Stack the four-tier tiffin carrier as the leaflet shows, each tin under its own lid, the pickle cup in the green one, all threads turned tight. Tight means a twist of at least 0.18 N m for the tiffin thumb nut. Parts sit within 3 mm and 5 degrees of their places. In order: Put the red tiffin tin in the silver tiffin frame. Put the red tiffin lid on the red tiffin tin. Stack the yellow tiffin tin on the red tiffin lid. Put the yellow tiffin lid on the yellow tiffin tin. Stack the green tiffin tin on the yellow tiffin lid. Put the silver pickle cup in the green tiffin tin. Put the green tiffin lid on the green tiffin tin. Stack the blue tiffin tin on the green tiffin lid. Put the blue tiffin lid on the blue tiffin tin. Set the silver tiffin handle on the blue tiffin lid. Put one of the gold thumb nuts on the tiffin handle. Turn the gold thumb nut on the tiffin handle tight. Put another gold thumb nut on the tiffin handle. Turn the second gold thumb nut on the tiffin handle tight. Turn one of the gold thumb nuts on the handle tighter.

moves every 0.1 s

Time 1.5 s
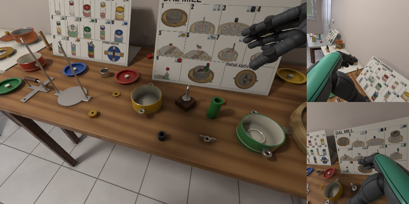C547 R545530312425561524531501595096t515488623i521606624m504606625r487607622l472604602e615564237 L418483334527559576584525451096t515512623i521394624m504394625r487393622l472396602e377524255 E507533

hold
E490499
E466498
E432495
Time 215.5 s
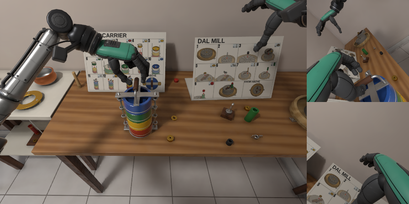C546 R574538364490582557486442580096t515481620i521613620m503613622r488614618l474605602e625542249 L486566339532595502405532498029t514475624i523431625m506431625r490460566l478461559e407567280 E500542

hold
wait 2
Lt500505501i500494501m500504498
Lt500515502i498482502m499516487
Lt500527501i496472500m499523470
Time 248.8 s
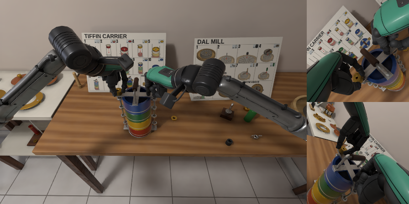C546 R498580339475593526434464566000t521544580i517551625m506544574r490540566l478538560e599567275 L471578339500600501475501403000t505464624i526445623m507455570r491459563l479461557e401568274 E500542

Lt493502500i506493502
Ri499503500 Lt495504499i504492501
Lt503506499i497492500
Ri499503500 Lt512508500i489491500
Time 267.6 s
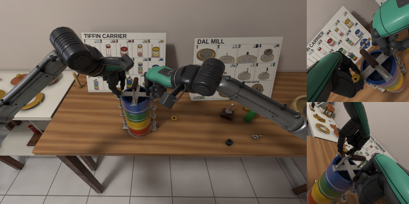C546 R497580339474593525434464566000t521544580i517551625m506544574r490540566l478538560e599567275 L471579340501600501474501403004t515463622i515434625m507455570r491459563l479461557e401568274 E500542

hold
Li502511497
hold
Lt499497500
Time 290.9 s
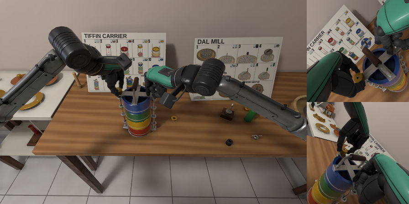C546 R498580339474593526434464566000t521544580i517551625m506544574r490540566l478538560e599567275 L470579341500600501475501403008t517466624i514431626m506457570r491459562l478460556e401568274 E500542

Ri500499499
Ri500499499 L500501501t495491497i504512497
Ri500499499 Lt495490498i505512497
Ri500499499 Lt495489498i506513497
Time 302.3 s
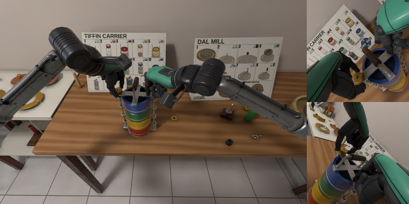C546 R498580339474593526434464566000t521544580i517551625m506544574r490540566l478538560e600567275 L470579341500600501475501403014t516471624i515428625m506457570r491459562l478460556e401568274 E500542

Lt500487498i501513498
Lt498491498i502512498
Li502512498
Lt497492498
Li502512497
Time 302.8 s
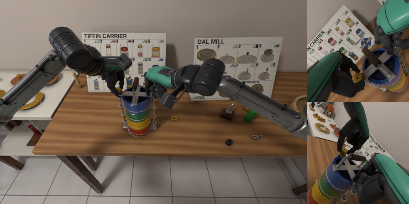C546 R498580339474593526434464566000t521544580i517551625m506544574r490540566l478538560e600567275 L470579341500600501475501403007t516466624i515431626m506457570r491459562l478460556e401568274 E500542

Lt496492498i503512497
Lt496491498i504512497
hold
Lt496491497i503512497
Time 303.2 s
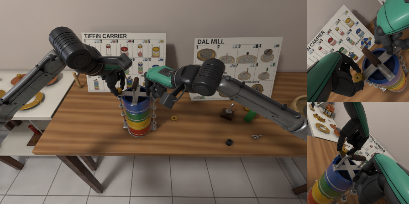C546 R498580339474593526434464566000t521544580i517551625m506544574r490540566l478538560e599567275 L470579341500600501475501403007t514466624i519432626m506457570r491459562l478460556e401568274 E500542

hold
Lt496502500i502500500
Lt495505500i502497500
Lt495506500i501496500
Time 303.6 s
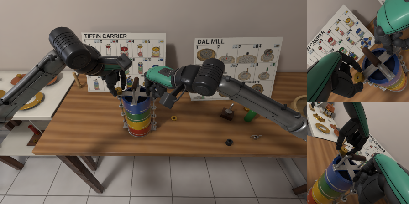C546 R498580339474593526434464566000t521544580i517551625m506544574r490540566l478538560e599567275 L470579341500600501475501403010t509469624i522431626m506457570r491459562l478460556e401568274 E500542

L500501501t500504500i499497500
Lt504503500i495497500
Lt508502500i493498500
Lt507501500i494499500
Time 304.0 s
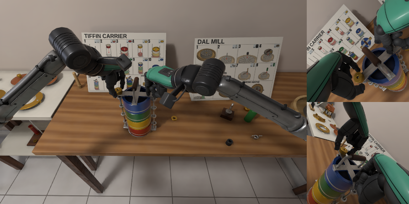C546 R498580339474593526434464566000t521544580i517551625m506544574r490540566l478538560e600567275 L470579341500600501475501403016t514473624i516427626m506457570r491459562l478460556e401568274 E500542

Lt504497500i497503500
Lt502492499i500509499
Lt501487498i502513498
Lt498489498i502514498
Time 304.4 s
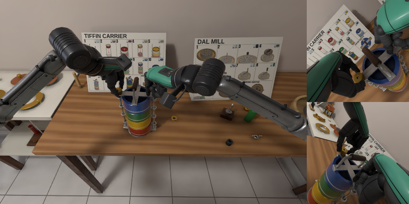C546 R498580339474593526434464566000t521544580i517551625m506544574r490540566l478538560e600567275 L470579341500600501475501403008t517466624i515430626m506457570r491459562l478460556e401568274 E500542

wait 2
Lt498492497
Li502512497
Lt497492498
Lt497492498
Li502512497
hold
Lt498502500i502501499
Lt497505500i501498500
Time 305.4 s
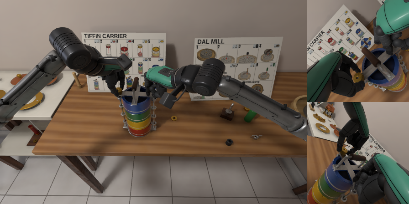C546 R498580339474593526434464566000t521544580i517551625m506544574r490540566l478538560e599567275 L470579341500600501475501403007t515466624i517431626m506457570r491459562l478460556e401568274 E500542

Lt497506500i501497500
Lt499505500
Lt502503500i498498500
Lt504501500i497499500
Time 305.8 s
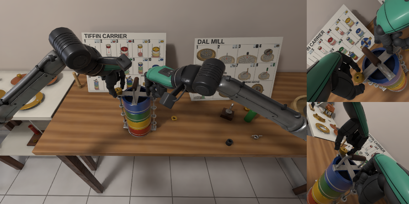C546 R498580339474593526434464566000t521544580i517551625m506544574r490540566l478538560e600567275 L470579341500600501475501403016t513473624i517427626m506457570r491459562l478460556e401568274 E500542

Lt504500500i496500500
Lt503498500i498502500
Lt501494499i500506499
Lt501489498i502512498
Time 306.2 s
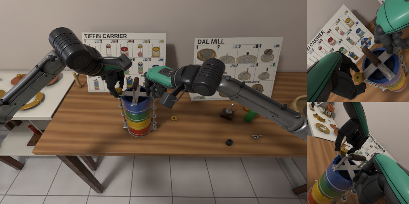C546 R498580339474593526434464566000t521544580i517551625m506544574r490540566l478538560e600567275 L470579341500600501475501403013t517470624i514428626m506457570r491459562l478460556e401568274 E500542

Lt500487498i502514498
Lt498491498
hold
Lt498492498
hold
Lt498492498
Li502512497
hold
Li503513497
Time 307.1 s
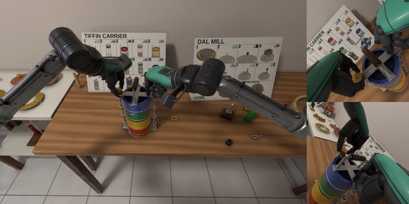C546 R498580339474593526434464566000t521544580i517551625m506544574r490540566l478538560e599567275 L470579341500600501475501403008t515466624i516430626m506457570r491459562l478460556e401568274 E500542

hold
Lt500494498i501509498
Lt499501499i500502499
Lt499507500i500497499
Li500497500
hold
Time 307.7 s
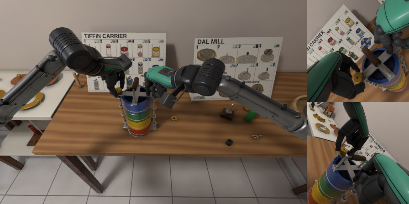C546 R498580339474593526434464566000t521544580i517551625m506544574r490540566l478538560e600567275 L470579341500600501475501403014t514471624i516428625m506457570r491459562l478460556e401568274 E500542

Li499499500
Lt501501500
Lt500499500
Lt500502500i500502500m500500502r500500501
Lt500504500i499504500m500500504r500501503l500501503
Li500503500m500500504l501501503
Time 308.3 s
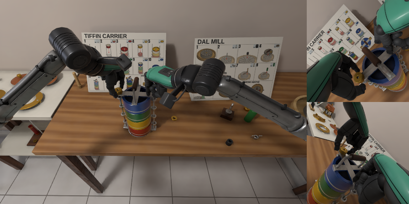C546 R498580339474593526434464566000t521544580i517551625m506544574r490540566l478538560e600567275 L470579341500600501475501403017t515474624i515428625m506457572r491459563l478460557e401568274 E500542

Lt501507500i500498500r499500502
Li500497500r499500501l500500501
hold
Lt500501500
